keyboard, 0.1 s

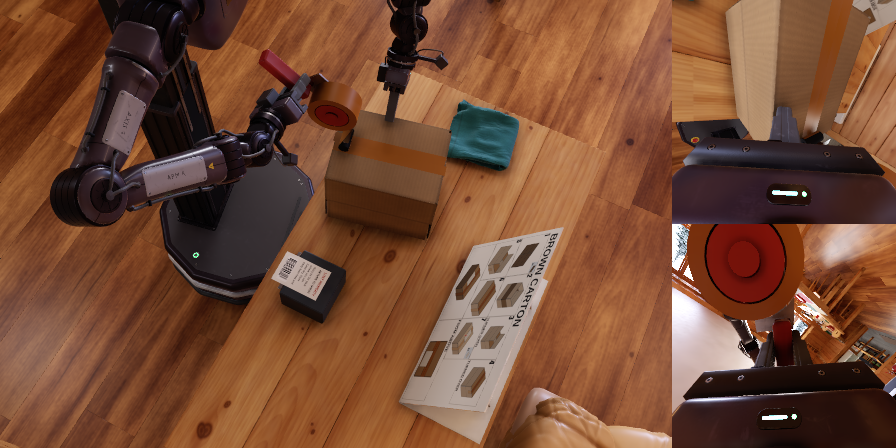R -73 1250 903, 41 19 89, -71 68 19, 22. L 128 1411 927, -15 80 -57, -20 -59 -78, 0. Base. Camera 1624, 0 91 42, 100 0 0

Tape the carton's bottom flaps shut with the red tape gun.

R> a5 f2 w2 l1 x10 L> z4
